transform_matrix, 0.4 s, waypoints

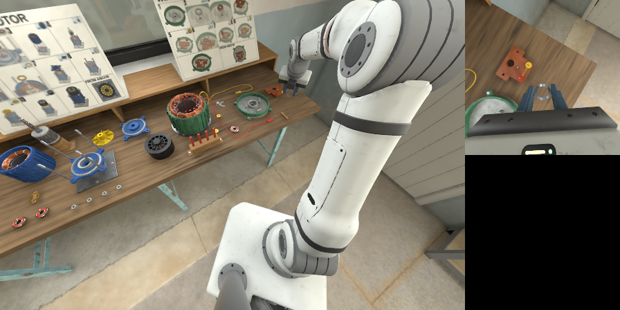R 662 101 876, 37 -7 -92, -14 -99 1, 33. Camera -10 170 1316, 51 16 -84, 29 -96 0
matrix: 0.916 -0.142 0.375 0.662 -0.126 -0.990 -0.066 0.101 0.380 0.013 -0.925 0.876; gripper: 0.033

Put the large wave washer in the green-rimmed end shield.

matrix: 0.924 0.075 0.374 0.619 0.073 -0.997 0.019 0.208 0.374 0.010 -0.927 0.873; gripper: 0.027
